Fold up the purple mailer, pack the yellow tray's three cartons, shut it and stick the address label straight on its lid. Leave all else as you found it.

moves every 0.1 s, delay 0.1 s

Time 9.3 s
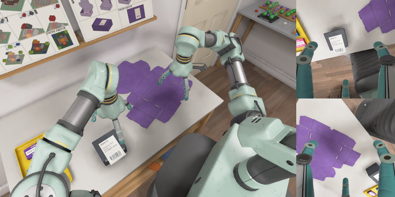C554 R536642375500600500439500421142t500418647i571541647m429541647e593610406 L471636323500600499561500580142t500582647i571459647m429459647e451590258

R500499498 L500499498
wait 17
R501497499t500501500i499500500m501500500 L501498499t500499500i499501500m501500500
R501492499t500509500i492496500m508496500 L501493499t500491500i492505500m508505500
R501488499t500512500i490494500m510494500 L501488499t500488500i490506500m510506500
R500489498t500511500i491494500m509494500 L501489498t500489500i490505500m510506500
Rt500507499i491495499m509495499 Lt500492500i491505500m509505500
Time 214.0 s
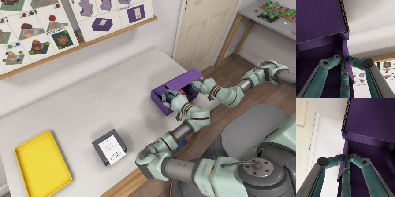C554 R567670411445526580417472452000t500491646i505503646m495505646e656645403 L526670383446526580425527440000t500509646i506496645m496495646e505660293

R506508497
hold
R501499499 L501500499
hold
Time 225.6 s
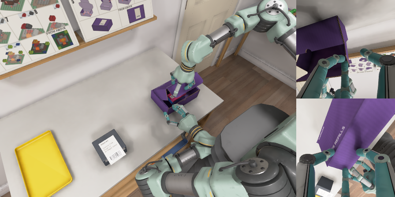C554 R541655382494599509556511418062t500461647i533519646m466519646e607569393 L536673363450516585419527447029t500549646i509495647m494494645e505666278

L460488486480518504500t500488500i514492500m483493501
Ri500501501 L445483484472525507500t500488500e421393464
L449485489470526507500t500488500e436387465
L458487501470526508500t500488500e456396477
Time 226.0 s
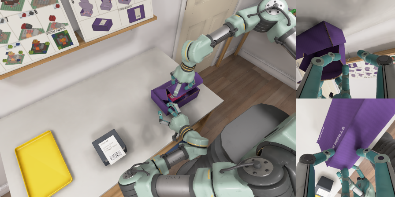C554 R541655382494599509556511418062t500461647i534519647m466519646e607569393 L525671360464530588410514458041t500539646i521488646m480488646e489647270

L468488512470525509500t500499500i497502499m503501499
L476490523470525510500t500492497i486508494m513507494
L481490530471526511500t500498500i498501500m501500500
L484491534471526511500t500490498i492504497m507504497
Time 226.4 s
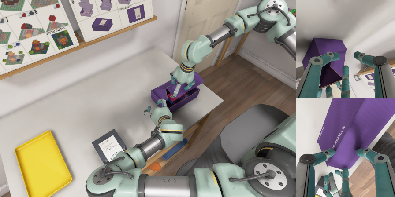C554 R541655381494599509556511418062t500461647i534520647m466519646e607569394 L512669362485559579401493486033t500531646i518490645m482489645e476614266

L485492536472526511500t500501502i508495503m492496503
Ri501500500 L488494538473526511500t500500501
L489495540475525510500m493496503e523450566
L495499545478526509500e526478567
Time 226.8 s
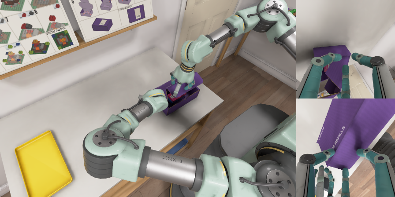C554 R541655382494599509556511418062t500461647i534520647m466519646e607569393 L506668376499584555406481527034t500526646i521488646m479488646e480586289

L500504551480527507500e529503569
L506509554482528504500e532520568
L508511554485527503500e537529568
L509510548488523501500e540531563
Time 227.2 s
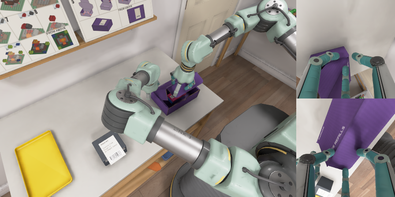C554 R541655382494599509556511418062t500461647i534520647m466519646e607569393 L505670394506594532421485559036t500526646i523487647m477487647e491589313

Ri501499500 L509509540490519501500
L507506533492516501500
L506506529493514501500
L504504520496510501500
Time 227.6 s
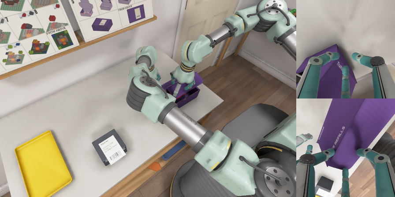C554 R541655382494599509556511418062t500461647i534520647m466519646e607569393 L507673407511598519436492577036t500526646i523487647m477487647e501596327

L503502510498505501500
hold
hold
hold
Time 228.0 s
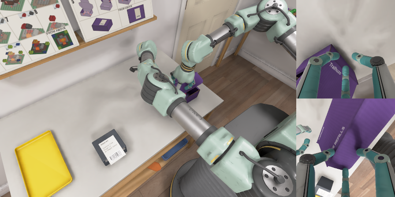C554 R541655382494599509556511418062t500461647i534519646m466519646e607569393 L508675412512598514443495582036t500526646i523487647m477487647e510601335

hold
hold
Ri500501500
hold
L502498498
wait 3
R501499500i500501500 L507507501
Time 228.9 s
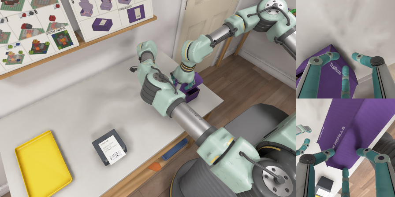C554 R541655382494599509556511418063t500461647i534519646m466519646e607569393 L508674412512598514443495582036t500526646i523487647m477487647e510601335

R501500502 L513516504
R500501503 L519524506
R500501503502500501500 L519524506
R501502501510500506500e498492495 L517518502
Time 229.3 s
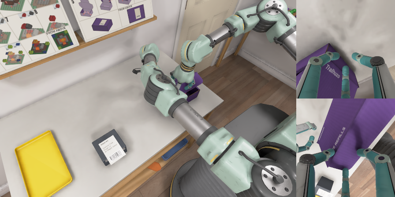C554 R541655382494599509556510418063t500461647i534521646m466520646e607569394 L512680414512598514443495582036t500526646i523487647m477487647e512605337

R502503499518500512500 L514511497
R503506497524500516500m501499501 L509504494
R502510497526500517500i500499500
R501514499527500517500
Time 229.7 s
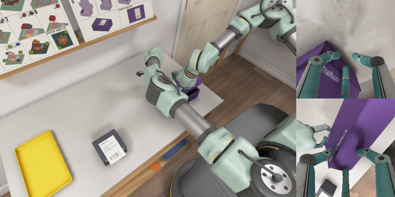C554 R541657383480594529553535423063t500461647i534520646m466520647e607564391 L516685414511598514443495582036t500526646i523490646m477487647e514607337

R499518501526500517500e473514485 Li499495500
R500522500521500515500e476532496
R502526497516500511500e480544504 Li500494501
R504528494511500508500e484547506 Li500493501
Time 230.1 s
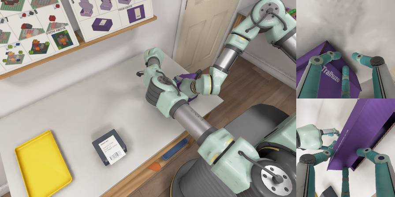C554 R540663383463576553543565437062t500461647i534520646m467519647e599565385 L516685414511598514444495582035t500526646i522490646m477487647e514608337

R506529492507500505500e489548508 Li501493501
R506529492503501501500t500501500e497548513 Li500492501
R506528494499501498500t500502500e504545516
R504520497m498500500 Li500492501
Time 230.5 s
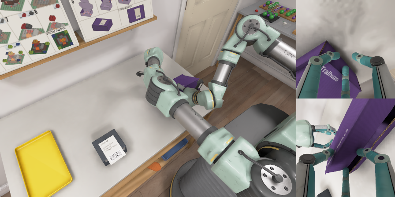C554 R542672381459570558540571442062t500459647i534520646m468520647e594581387 L516685414511598514444495582036t500526646i523489646m477487647e514607337

hold
R501502500t500503499m498499500 Li500492501
Rm498498500
Rt500504499
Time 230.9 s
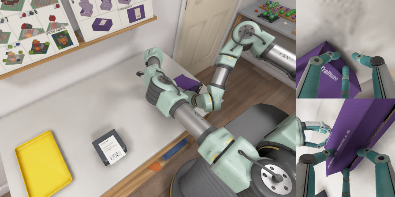C554 R542676380460572558541570441064t500459647i534520646m467521647e595588389 L516685414511598514444495582037t500526646i523488647m477487647e514607337

R501500501498500499500t500503500i499498500m500497500
R501501501492501494500t500505499i494496499m505495499 Li500493500
R501502501484501489500t500509498i490493497m510492497 Li500493500
R501502501478501485500i490493497m510492497
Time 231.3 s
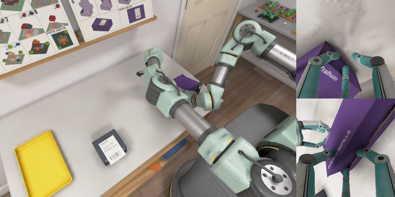C554 R543677380463576554543565438059t500461646i531519646m469520646e596587390 L516685414511598514444495582037t500526646i523487647m477487647e514607337

R501502500476500484500t500503500i497498500m504496499
R501501500475500483500i502500501m499498501
R501501500475500483500t500502501i501500501m500498501
R501501499475500484500t500501501i501500501m499499501 Li499495500
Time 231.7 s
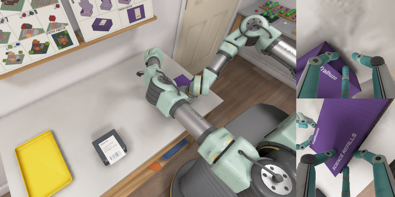C554 R543678379480593530553536423048t500466645i527516645m474516645e602585395 L516685414511598514444495582038t500526646i524485647m477487647e514607337

R501503499475500484500t500497501i504502501m496502501
R500505499477500486500m495503501 Li499498500
R500507500481500488500t500497501i505503501m495503501 Li499499500
R501506499488500492500t500495500i504503500m495503500 Li499500500
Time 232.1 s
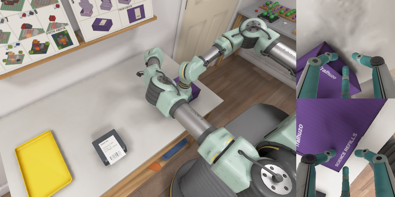C554 R544680378500600500556500417055t500464646i531518646m470518647e605592398 L516685414512598514444495582038t500526646i523483647m477487647e514607337

R501503499494500496500t500495501i503502500 Li499500500
Rm498501500 Li499501500
Rt500495501
R501503499t500495501 Li500501500
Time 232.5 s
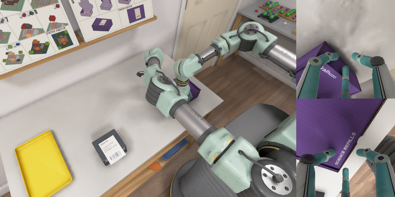C554 R544680378503600495556494417061t500462646i533520646m466520647e604593398 L517685414512598514443495582037t500526646i523485647m477487647e514607337

R501500499t500501501i497498500m504498500 L500496499t500497500i497503500m503502500
R502486500t500503501i496498500m504497500 L494484499500499500500t500494498i493506497m508505497
R504471503t500503501i496498500m504497500 L487470498500498501500t500486494i482512491m519511491
R513464517502501501500t500505500i496498500m504497500 L481459489503499503500t500479490i474516484m527515484e479470487
R524469532504503502500t500505500i496498500m504498500 L480457477506500505500t500502501i501500501m499499501e465460471
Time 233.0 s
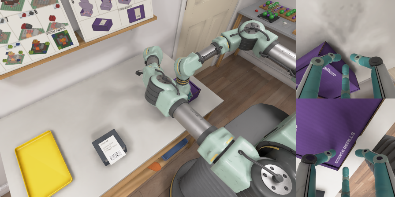C554 R544677379504600495556494417054t500465647i530518646m470517647e605591398 L514681414511598514443495582019t500519644i515491644m486492644e513605337

R531480540505504502500t500503499i497498499m504498499 L480468466510501507500t500511506i513492508m486492508
R529489539504504502500t500510497i488493496m513493496 L483482461512501509500i513491507m486491507
R526494535504503502500t500503499i498498499m503498499 L486494459514501510500
R524495535504503502500t500499501i502501501m498501501 L486497457516502512500m497498501
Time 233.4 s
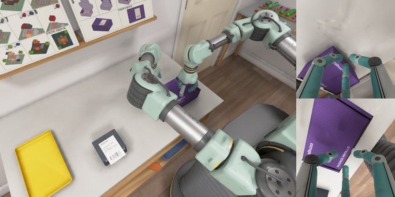C554 R553668391501600499553499415040t500471646i524514645m476514645e617584404 L507670405503597524444482581024t500521646i517490646m483491646e498591323

R527494538505503502500 L484499453518502513500
R530493541505504502500 L484499448519503514500e465507438
R534492546505505503500 L483500443521503515500e462533423
R537492551506505503500 L480500438524503517500
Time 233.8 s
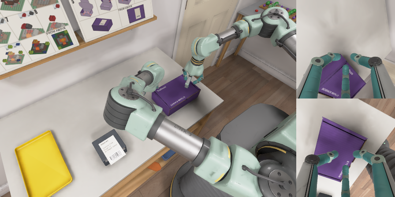C554 R561667405498600505550505413043t500470646i526515646m475514646e629584409 L500669389489589544450457575029t500523647i520488646m480489647e485586303

R539492554506505503500e542501509 L476500436526503518500e475562402
R538492553507505503500e539501507 L476499437526503519500e486553403
R536492551506505503500e535502505 L476499439525502518500
R534493547506504503500 L479499443523502517500e506532416
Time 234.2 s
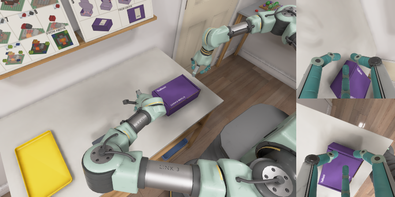C554 R574664424495599512544513411043t500470646i526515646m475515646e644583412 L493669368475569568465428560029t500522647i520488646m480489647e476605270

R533494546506504502500 L481500446522502516500e513529422
R533494546506504502500 L484501455518502514500e515522437
R536493551506505503500 L489501471511502510500
R534493548506504503500 L495500488505501505500
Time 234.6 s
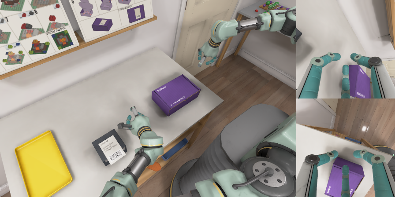C554 R585662441493598519539520410043t500470646i526515646m475515646e656585413 L485668349466543584481410538029t500522647i520488646m480489647e479615241

R524495533504503502500
R511498514
hold
hold
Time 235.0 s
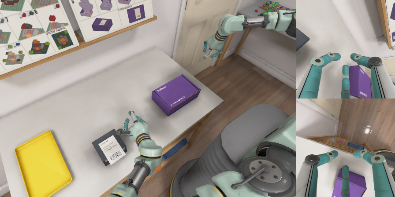C554 R594661454491597524534526410043t500470646i526515646m475515646e663587413 L484668347465537586486407535029t500522647i520488646m480489647e480616237

hold
hold
hold
hold
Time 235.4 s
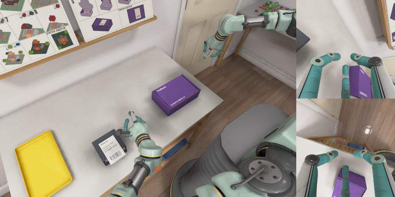C554 R594660454491597524534526410043t500470646i526515646m475515646e663587413 L484668346465537586486407535029t500522647i520488646m480489647e480616237

hold
L501499500 B498501503
B491503515
B479507533
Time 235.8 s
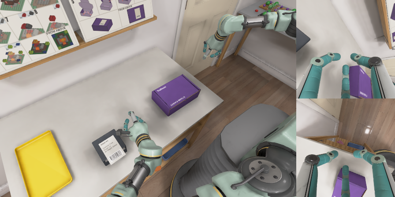C554 R593661454491597524535526410043t500470646i526515646m475515646e663587413 L484668346464538585486407535029t500522647i520488646m480489647e481616237

B467510551
B460512561
B459513563
B463512556
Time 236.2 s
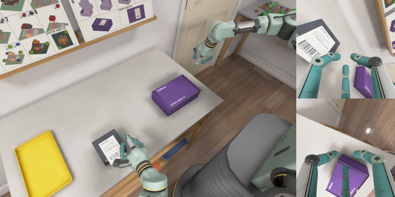C554 R574660435487597523547526416043t500470646i526515646m475515646e651586407 L481668312452537579481407532029t500522647i520488646m480489647e491616208

B473509543
B486505524
hold
hold
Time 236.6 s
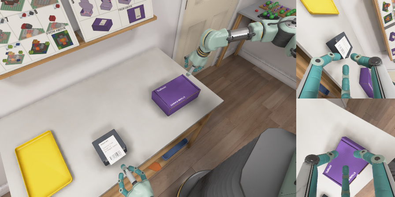C554 R561660419485596522556526421043t500470646i526515646m475515646e638587398 L481668288444537574478407530029t500522647i520488646m480489647e504616183

hold
hold
hold
hold
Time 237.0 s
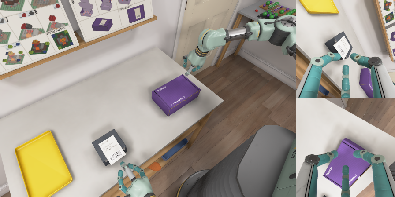C554 R561661421485597521556526421043t500470646i526515646m475515646e638587398 L481668290444538574478407530029t500522647i520488646m480489647e505616182

hold
hold
hold
hold
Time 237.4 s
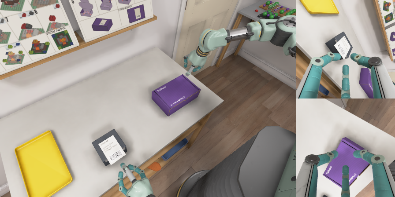C554 R561661420485597521556526421043t500470646i526515646m475515646e638587398 L481668289444537574478407530029t500522647i520488646m480489647e505616182

hold
L497515506504500503500
L493531514508500506500
L490543521511501508500
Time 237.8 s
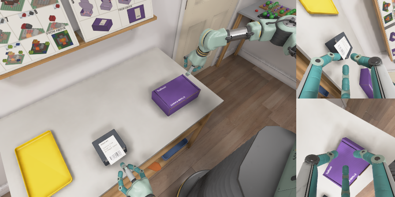C554 R561660420485597521556526421043t500470646i526515646m475515646e638586398 L480671290444535575479406528029t500522647i520488646m480489647e504617183

R500500500 L488540523511501508500
L488528521
L488514520504500503500
L488504518
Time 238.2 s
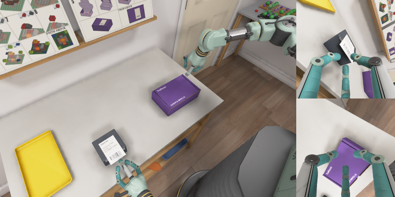C554 R561661420485597521556526421043t500470646i526515646m475515646e638587398 L475684298442522579487402517029t500522647i520488646m480489647e504631193

L489501518
L492500512
L496499506
hold
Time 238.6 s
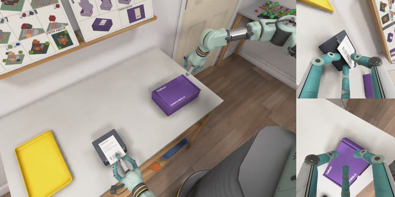C554 R561661420485597521556526421043t500470646i526515646m475515646e638587398 L471685304442520579488402516029t500522647i520488646m480489647e503634198

hold
L501498499
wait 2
Lt500495500i496503500m505502500
L501498500
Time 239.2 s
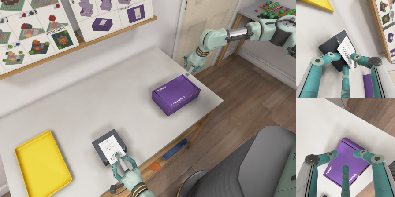C554 R561661420485597521556526421043t500470646i526515646m475515646e638587398 L471685304442521579488402516029t500522647i520488646m480489647e502634198

L501497500t500495500i496503500m505503500
Lt500495500i496502500m505503500
L501496499t500495500i496502500m505503500
Lt500495500i496502500m505503500
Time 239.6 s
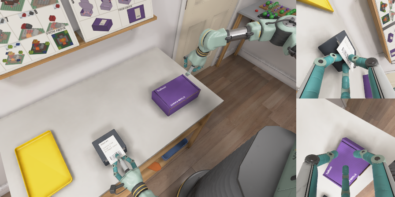C554 R561661420485597521556526421043t500470646i526515646m475515646e638587398 L471684304442521579488402516016t500515647i515492647m487492647e502634198

Lt500495500i496502500m505503500
L501497500t500495500i496502500m505503500
Lt500495500i495503500m505503500
L501496500t500499500i495503500m505503499
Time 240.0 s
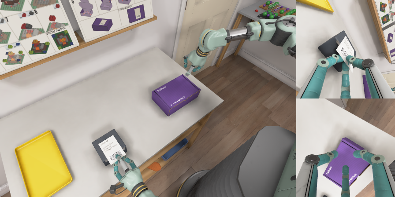C554 R561661420485597521556526421043t500470646i526515646m475515646e638587398 L471684304442521579488402517005t500510647i510494647m492495647e502634198

L500497500i495503500
Lt500497499i498501499
Lt500491496i492505495m510506494
Lt500486493i486509490m517510489
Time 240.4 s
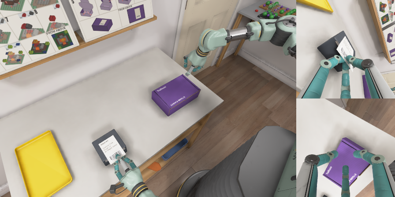C554 R561661420485597521556526421043t500470646i526515646m475515646e638587398 L471683304442521579488402516000t500509647i507495647m494496648e502633198

Lt500483490i482511486m521512485
Lm520512485
hold
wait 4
L501499498
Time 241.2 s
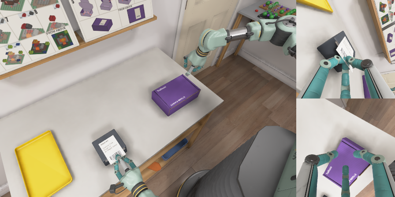C554 R561661420485597521556526421043t500470646i526515646m475515646e638587398 L471683304442520579488402516000t500507647i506496646m495496647e502633198

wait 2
L502496496
L505492493
L509483487499500500500e499487490
L514476481499500499500e500481482
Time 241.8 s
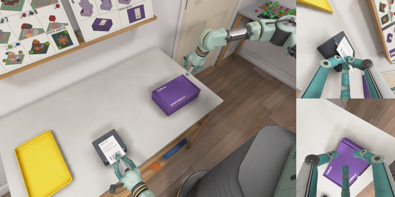C554 R561661420485597521556526421043t500470646i526515646m475515646e638587398 L471683304442521579488402516000t500507647i506496646m495496647e502633197

L516467479498500499500e501476479
L518466477498500498500e503475475
L518463477497500498500
L517465477
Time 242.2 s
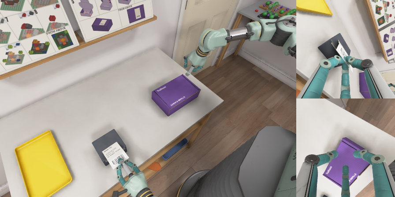C554 R561660420485597521556526421043t500470646i526515646m475515646e638586398 L476673297442523578486403519000t500507646i506496646m495496647e503625189

L512475485
L507487492
L502496499500500500500
L501498500
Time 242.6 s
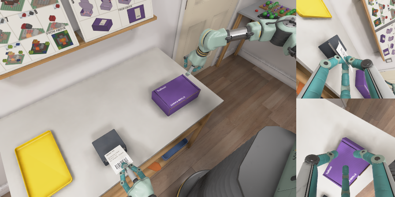C554 R561660420485597521556526421043t500470646i526515646m475515646e638587398 L481664290442525578485403520000t500507646i506496646m495496647e505618182

hold
R501499500 L503499503
R498502505 L514499518
R494506510500499500500 L526498536
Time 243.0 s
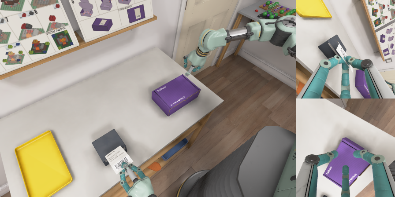C554 R561661420485597521556526421043t500470646i526515646m475515646e638587398 L481664291442526578485403521000t500507646i506496646m495496647e504619184

R491510514 L536498550499501499500
R491510516 L538499554
R494506511 L538499554e489531566
L539498553e494531569
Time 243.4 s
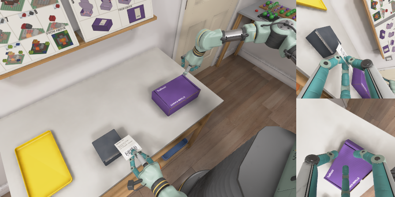C554 R558664425486597521556525421043t500470646i526515646m475515646e634590398 L491664306443527578484404521000t500507646i506496646m495496647e500627197

L539497552499500500500e499529570
L539498552e505530570
L538499552e510528570
L538499553e514526569
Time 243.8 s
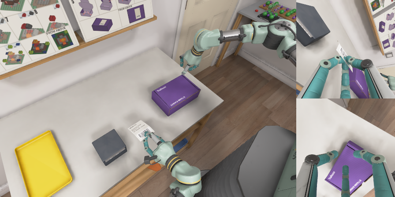C554 R557664426485597521556526422043t500470646i526515646m475515646e633590398 L504664325443528578484404522000t500507646i506496646m495496647e499638221

L537498553
L538498553499500499500
L538498552
L538498552
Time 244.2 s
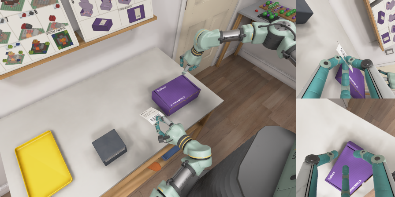C554 R557665426485597521556526421043t500470646i526515646m475515646e633591398 L517664344443528577484404523000t500507646i506496646m495496647e505647245

L538498552e530507559
L537498552
L537498552500501499500
L537498551499501499500
